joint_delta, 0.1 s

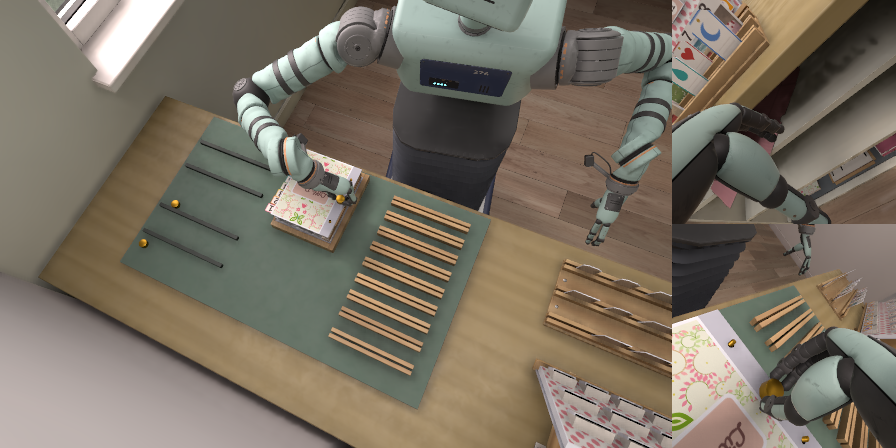R joints 38 64 -9 123 -112 103 109, 414 -218 854, 0 -1 -100, -1 100 -1, 16, tips 12 24 105, 18 53 106, 3 53 105. L joints -35 43 22 143 58 -66 35, 287 383 721, -1 0 -100, -100 0 1, 81, tips 13 10 103, 18 -89 104, 3 -90 105. Torso joints 139. Base. Camera 837 -8 1832, -34 -19 -92, -26 96 -10

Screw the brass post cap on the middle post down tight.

R427475575585380456770485t502506498i499496499m501500500 L500501501501501499502500 B500500500
